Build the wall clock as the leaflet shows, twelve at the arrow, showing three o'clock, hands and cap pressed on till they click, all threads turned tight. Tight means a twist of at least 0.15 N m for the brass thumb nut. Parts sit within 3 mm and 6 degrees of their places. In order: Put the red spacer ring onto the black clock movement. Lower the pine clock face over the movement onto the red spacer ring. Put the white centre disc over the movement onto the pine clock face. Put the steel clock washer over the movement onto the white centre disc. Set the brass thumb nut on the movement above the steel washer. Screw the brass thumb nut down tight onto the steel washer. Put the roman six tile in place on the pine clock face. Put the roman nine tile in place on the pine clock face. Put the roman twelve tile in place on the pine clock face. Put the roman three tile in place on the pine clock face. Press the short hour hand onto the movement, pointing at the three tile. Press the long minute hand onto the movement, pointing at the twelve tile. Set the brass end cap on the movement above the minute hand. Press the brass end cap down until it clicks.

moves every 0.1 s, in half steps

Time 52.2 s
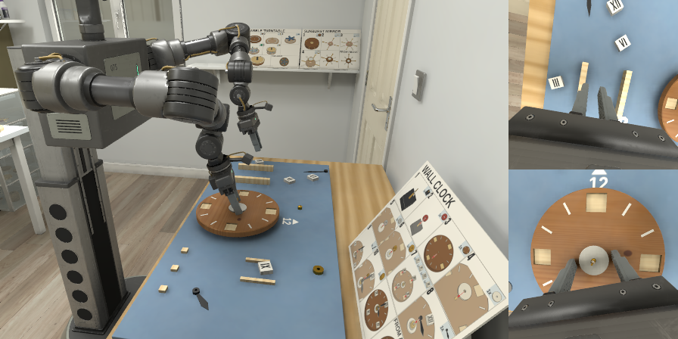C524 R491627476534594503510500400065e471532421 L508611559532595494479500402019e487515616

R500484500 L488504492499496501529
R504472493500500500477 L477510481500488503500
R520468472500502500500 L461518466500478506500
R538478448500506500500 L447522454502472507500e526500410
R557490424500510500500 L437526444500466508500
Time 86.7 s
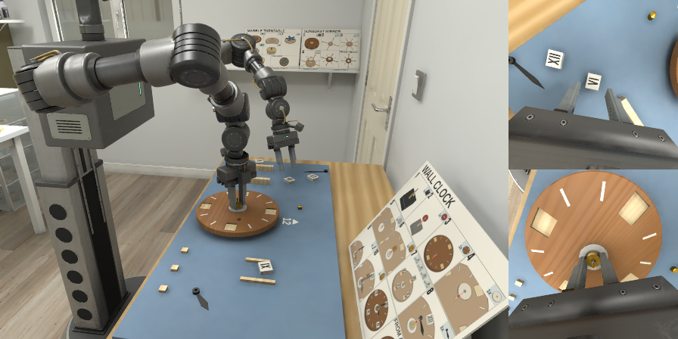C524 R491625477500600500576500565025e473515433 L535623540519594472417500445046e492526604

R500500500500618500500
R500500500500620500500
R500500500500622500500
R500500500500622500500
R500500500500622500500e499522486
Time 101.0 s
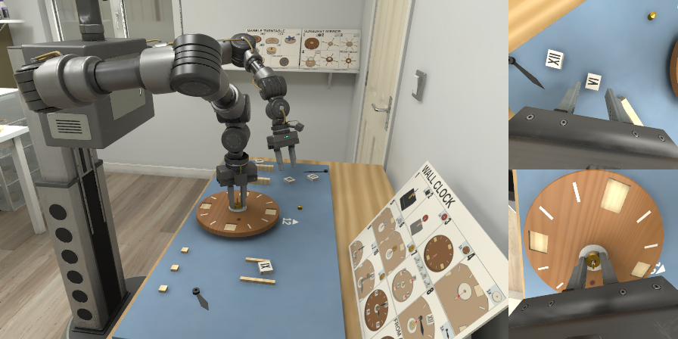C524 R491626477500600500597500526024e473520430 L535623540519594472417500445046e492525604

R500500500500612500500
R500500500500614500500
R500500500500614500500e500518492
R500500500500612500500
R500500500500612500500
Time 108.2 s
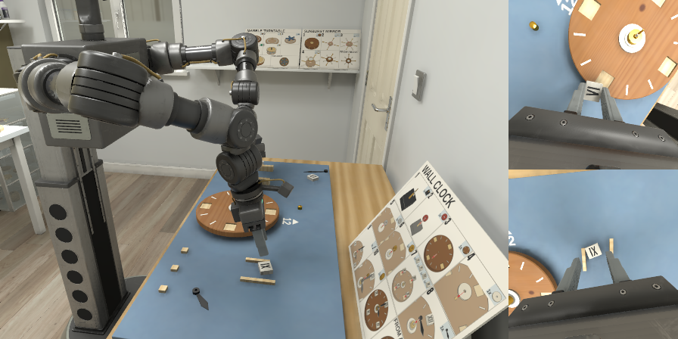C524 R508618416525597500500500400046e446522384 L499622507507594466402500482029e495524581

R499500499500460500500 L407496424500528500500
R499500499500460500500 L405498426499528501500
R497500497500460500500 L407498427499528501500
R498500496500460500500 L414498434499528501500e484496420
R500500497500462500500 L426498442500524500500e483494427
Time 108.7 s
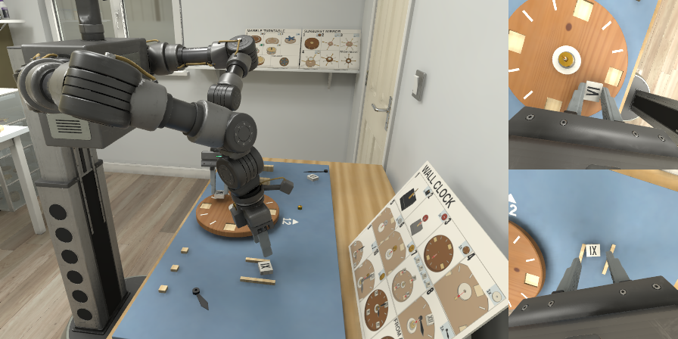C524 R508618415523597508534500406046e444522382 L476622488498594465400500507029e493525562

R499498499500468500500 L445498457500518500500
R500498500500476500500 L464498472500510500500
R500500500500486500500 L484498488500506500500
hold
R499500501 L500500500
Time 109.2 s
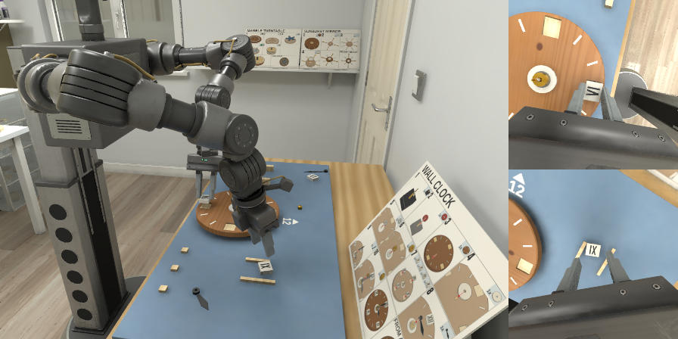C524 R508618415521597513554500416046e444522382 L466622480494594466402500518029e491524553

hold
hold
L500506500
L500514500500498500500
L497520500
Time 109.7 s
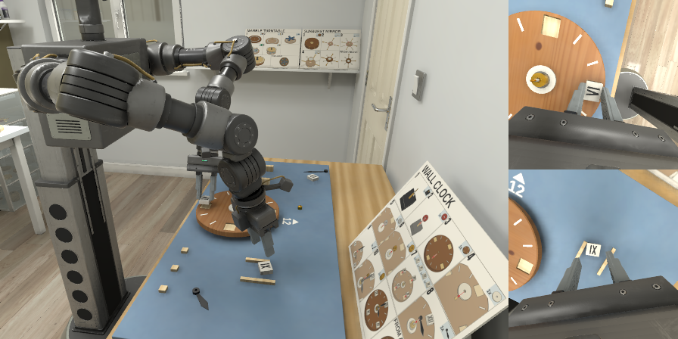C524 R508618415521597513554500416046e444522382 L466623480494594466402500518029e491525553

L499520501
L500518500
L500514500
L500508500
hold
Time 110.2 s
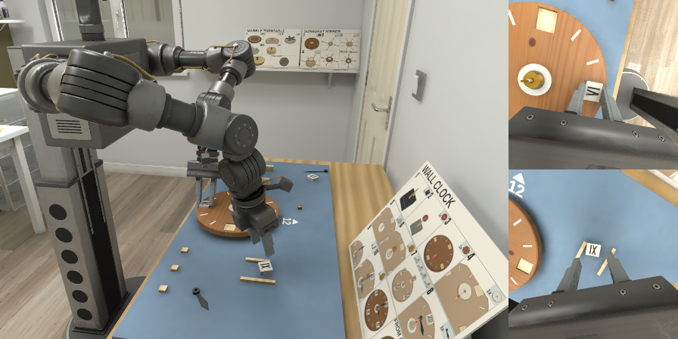C524 R508618415521597513554500416046e444522382 L466627480494594466402500518029e491529552

hold
L501500501500500500512
hold
L500500500
hold
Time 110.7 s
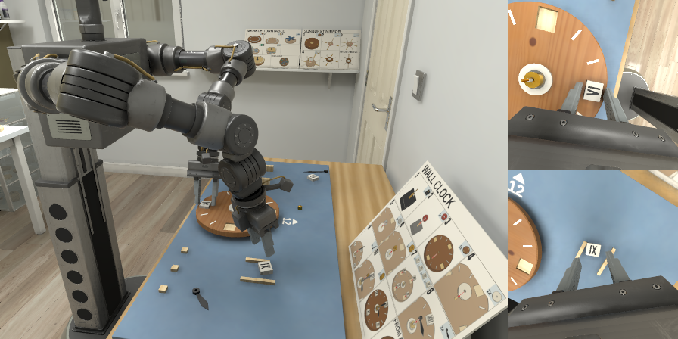C524 R508618415521597513554500416046e444522382 L466627480494594466402500518041e491529552

hold
hold
R500500500500492500500 L501486501
R500500500500482500500 L506472505500498500505
R503500500500472500500 L528468520500494500500
R503500500500466500500e503512500 L551476539500488500500
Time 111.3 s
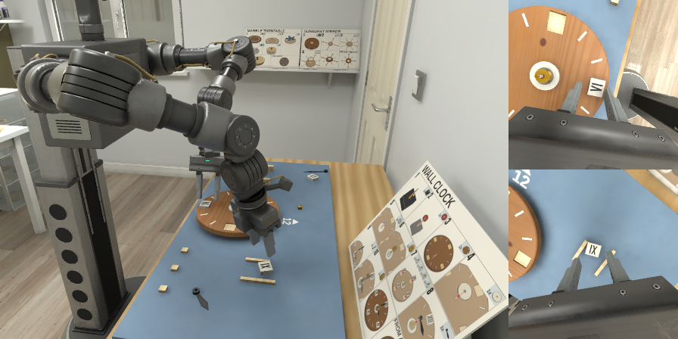C524 R508618414519597515562500422046e444522382 L468623481495594466401500516041e491525555

R504502501500462500500 L576488557500482500500
R501502501500460500500 L590496567500480500500
R503502503500460500500 L594504569501478501500
R503500500500460500500 L594502569501478501500
R503500500500460500500e512508511 L593502567500478500500
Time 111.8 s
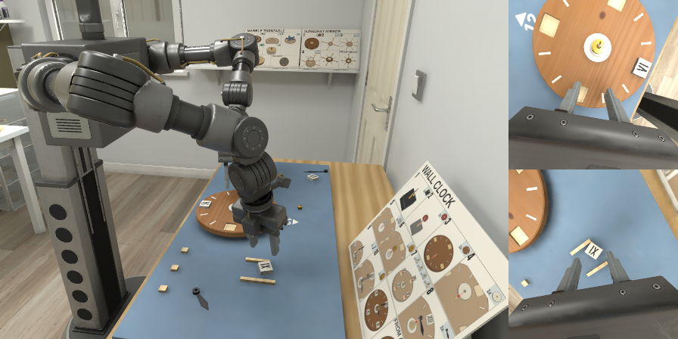C524 R509619415512597521586500449046e446523384 L491621498501594466400500497046e495524573

R501502499500460500500 L594502569500478500500e502498568
R501502499500460500500 L596504570500478500500e499494562
R501500499500460500500 L596502570500478500500e499498554
R501502499500462500500 L595502572501478499500
R503502500500462500500 L594502569501478499500
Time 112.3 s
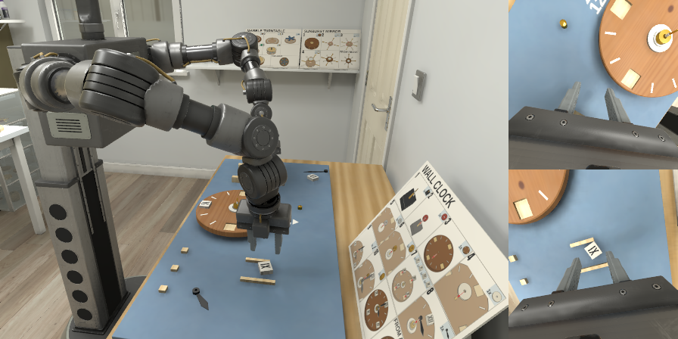C524 R509619414505597524598500481046e450523387 L515622515507594466402500479046e495524588

R501504499500460500500 L592504569500478500500
R501502499500460500500 L594502569500478500500
R501504499500462500500 L593502570500478500500
R501506499500464500500 L596502570501478499500
R501514499500474500500 L592504569501478499500
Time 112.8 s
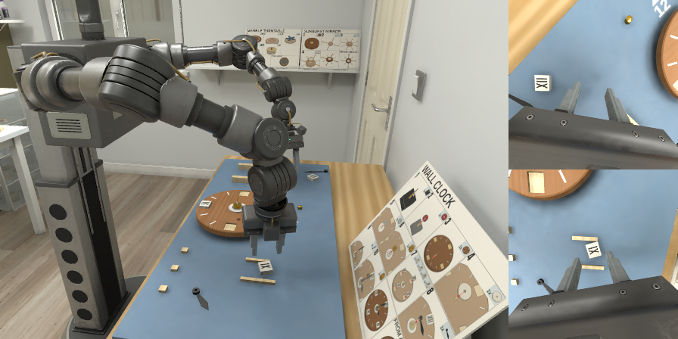C524 R510620414497597525599500511046e455522393 L536623531512594468407499463046e494526596

R500522500 L592502566500478500500
R499518499500496500500 L584502562500478500500
R499508499 L573500554501482499500
L552500541501488499500
L536500528500492497500
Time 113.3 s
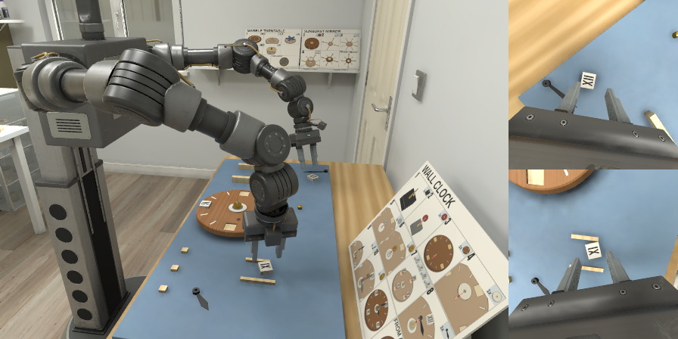C524 R510623414496597524599500517046e456524394 L555623545517594471414500448046e494530596

L519500512
L507500504500498500500
hold
hold
hold
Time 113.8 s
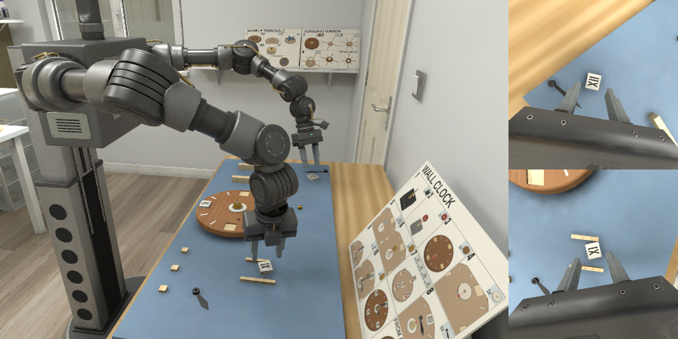C524 R510623414496597524599500517046e456524394 L557623546518594471415500447046e495531595

R500510503
R500520506499500501500
R499532510
R499534510
R497530509500498500500
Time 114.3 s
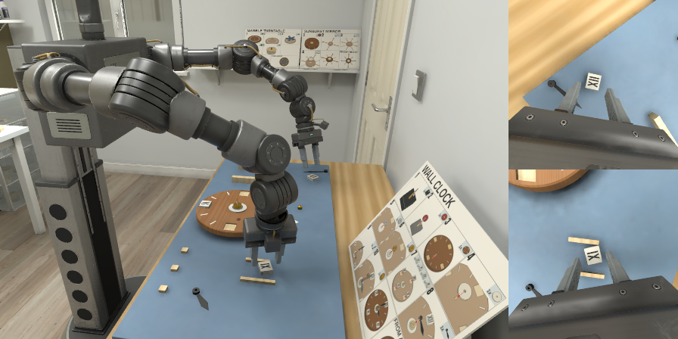C524 R510629415495597524599501517046e458527396 L557623546518594471415500447046e495531595

R500524506
R499520504
R499516504
R500510503
hold
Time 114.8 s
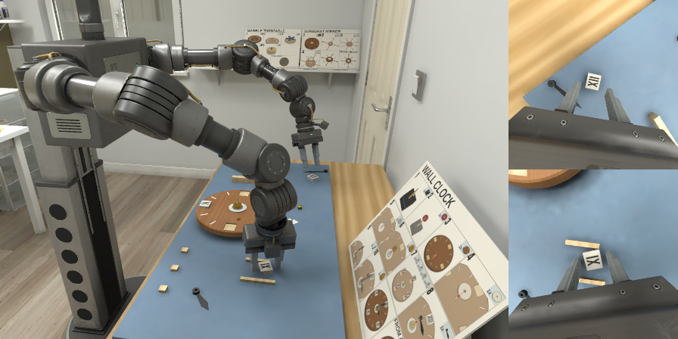C524 R510633416495597524598500518046e458530397 L557623546518594471415500447046e495531595

hold
R499498499500500500460
R499498499500500500460
R500500500500500500460
R499500501500500500460
R499500501500500500470
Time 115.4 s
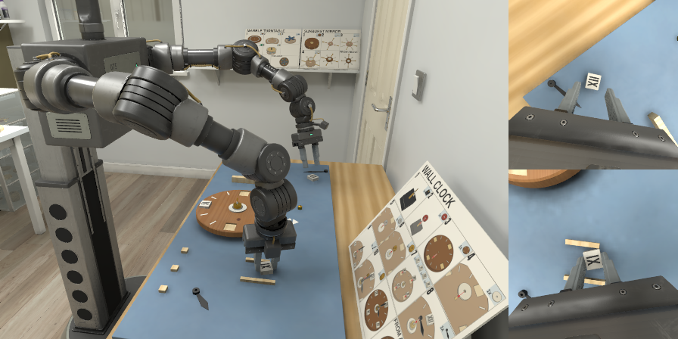C524 R509633416495597524598500518029e458530397 L557623546518594471415500447046e495531595

hold
hold
hold
R500486500
R499468504
R499444516499502499500
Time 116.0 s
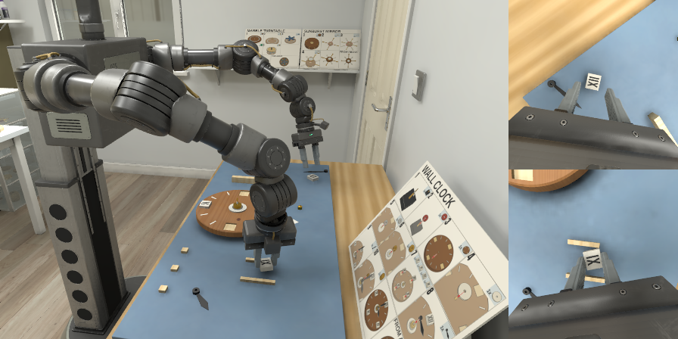C524 R509630417495597524598500518029e458528396 L557623546518594471415500447046e495531595

R494432533500504500500
R489438561500508500500
R485458587500510500500
R481476605500512500500
R483486610501512501500
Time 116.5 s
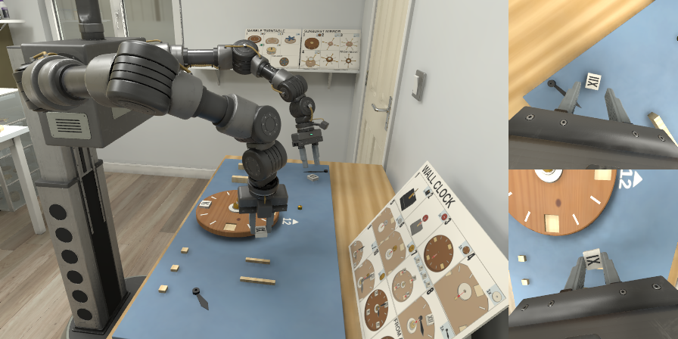C524 R506618435498597523600500510029e457520396 L557623546518594471415500447046e495531595

R481492611501514501500
R480492613500514500500
R479492611500514500500
R481492611500512500500
R481492611501512501500
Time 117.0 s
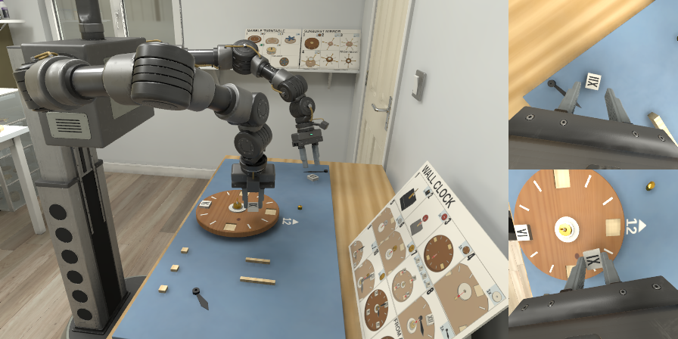C524 R502616463500597523600500498029e463521404 L557623546518594471415500447046e495531595

R481492611500514500500
R480492613501514499500
R480492613501512499500
R479492611501512501500e530498577
R481496605500514500500
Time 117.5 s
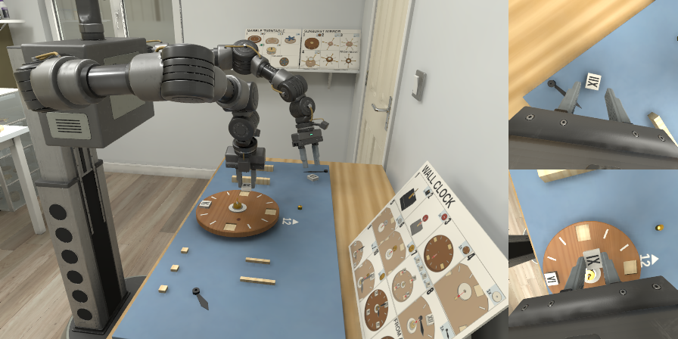C524 R497615490503597524599501487029e471522421 L557623546518594471415500447046e495531595

R486512585500512500500
R490530564
R494540533
R498534511501502499500
R500520500
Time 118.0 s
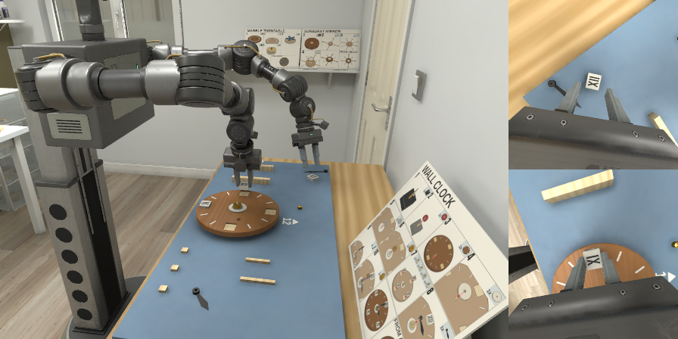C524 R495621501504597523598500482029e474527432 L557623546518594471415500447046e494531595

hold
hold
hold
R499506499
R499514499
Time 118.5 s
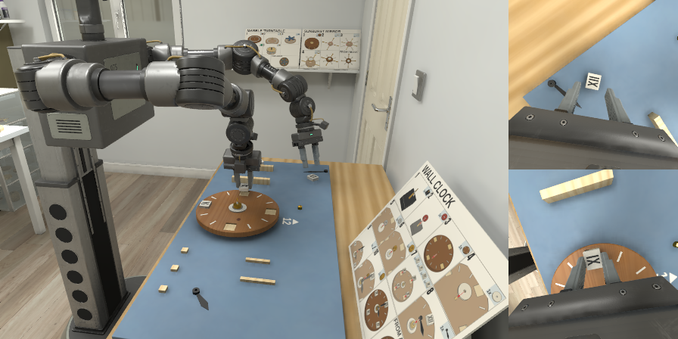C524 R495622501504597524598500482029e474528432 L557623546518594471415500447046e495531595

R497518500
R499518501
R500516500
R500516500
hold
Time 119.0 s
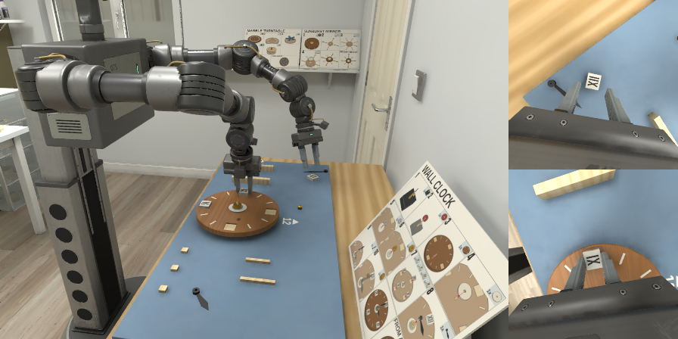C524 R495627501504597524598500482029e475531432 L557623546518594471415500447046e495531595

hold
hold
hold
R499500499499500501512
hold
hold
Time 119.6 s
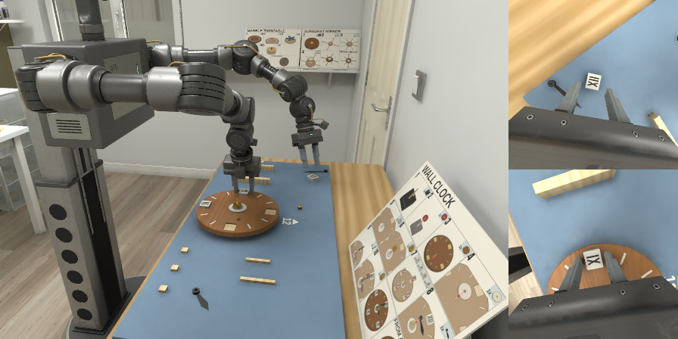C524 R495627501504597523598501482041e475531433 L557623546518594471415500447046e495531595

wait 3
R500484500 L501510496
R500466497501500499491 L504520493
R497444483501506499500 L505530488
R489436465500512500500 L505532488
R482448434501522499500 L505528488
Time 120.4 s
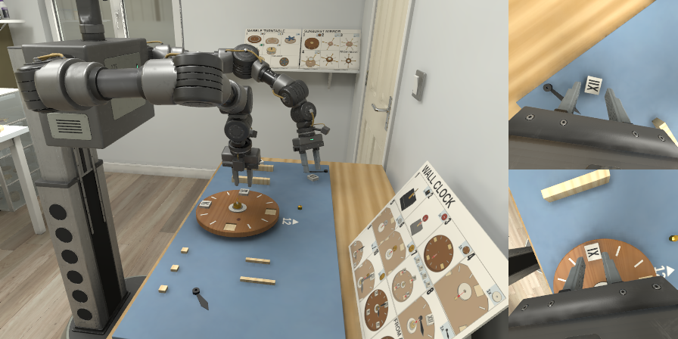C524 R494618498505597523598500478032e473525428 L558628544518594471415499447046e495535591

R475476409503530500500 L504524493
R472498392504536498500e457496394 L505518494
R472508389503538500500 L503516494501500499460
R472512389503538500500 L501510496500500497460
R470514388503538500500 L500504500499500499460
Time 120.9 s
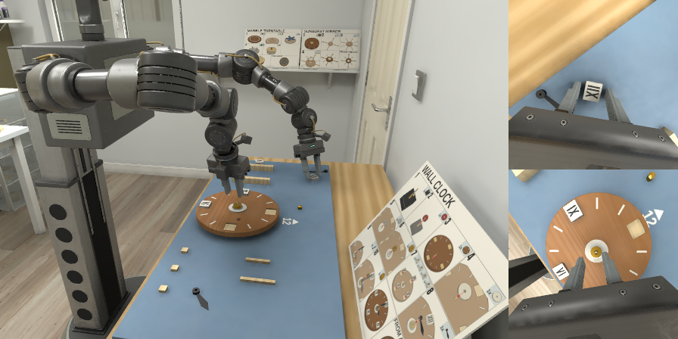C524 R488616473513596523587500451032e462524403 L559633543518594471415500447039e495539589

R471512391503536497500 L500500500500500500461
R470512388503536497500 L500498500
R472514389501536499500e422508417
R472514389501538499500
R473512391501538499500
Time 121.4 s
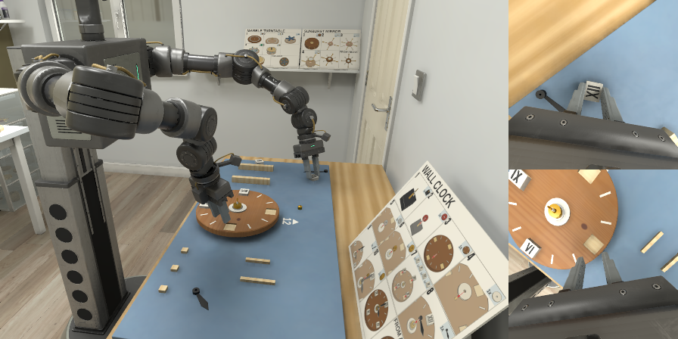C524 R481619445522595520567500426032e443527381 L559633543518594471415500447029e495539588

R471512391501538499500
R469512386500538497500
R470512388501536496500e399512444
R472514386501538496500e398510451
R472512389501538496500
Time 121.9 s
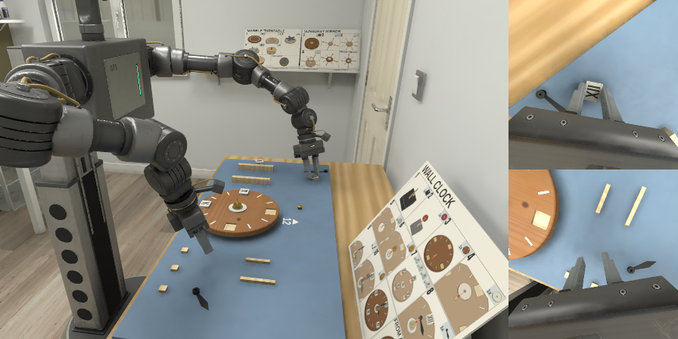C524 R473622418530595513540500408032e418531365 L559633543518594471415500447029e495539588

R474510399500534497500
R477508410501530499500
R484508436501520499500
R489506457500514500500
R496502480
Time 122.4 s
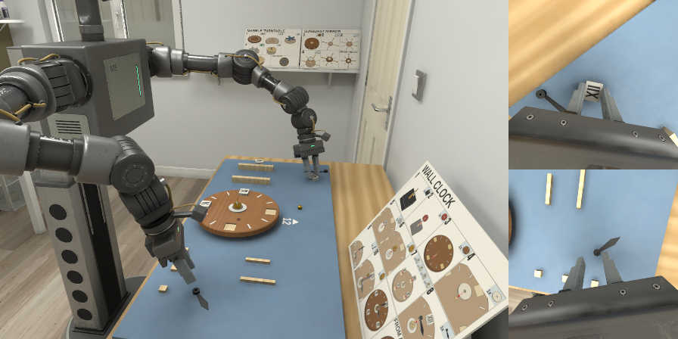C524 R468624398534594507519500402032e400534360 L559633543518594471415500447029e495539589

hold
hold
R499500501
hold
hold
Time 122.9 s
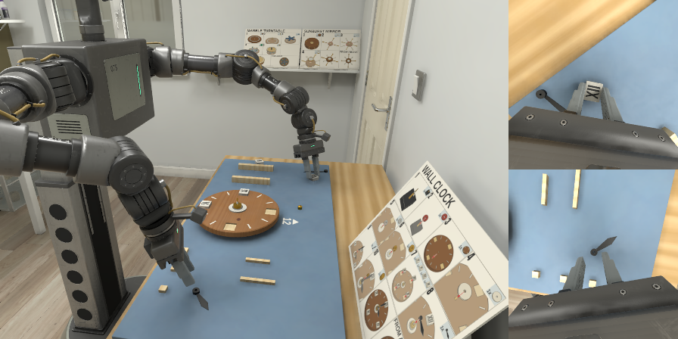C524 R468624397533594506518500402032e400534360 L559633543518594471415500447029e495539589

L500486500
L497472494
L485466475500506500500
L467470450500514500500
L453478424500522500500
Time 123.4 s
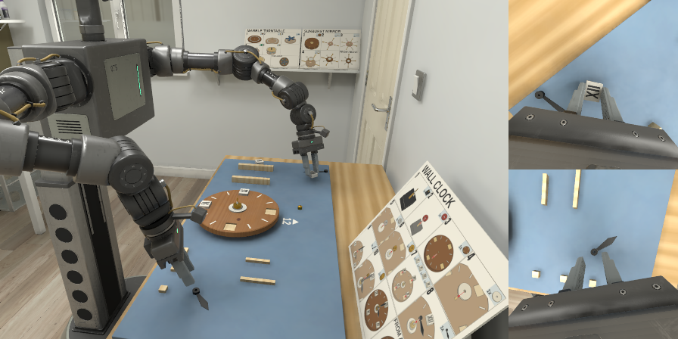C524 R468624398533594506518500402032e400534360 L556628538517594471413501450029e495535589

L447486410499526501500e501478463
L443492403499528501500
L443492403500530500500
L440494406500530500500
L441492404500528500500
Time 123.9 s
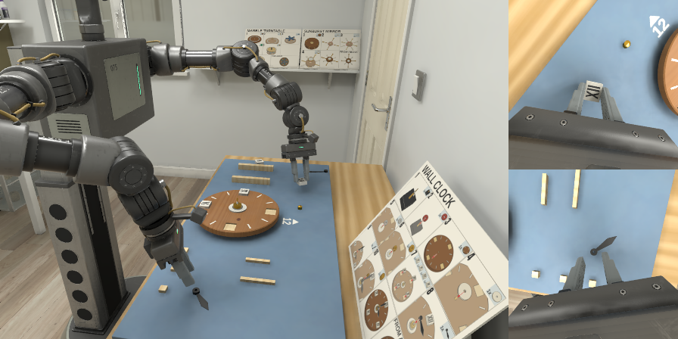C524 R468624397533594506518500402032e400533360 L543625515510594467404500472029e495530578

L443492406499528501500
L441492404500528500500
L443492406500528500500
L443492406500528500500
L443492406500528500500
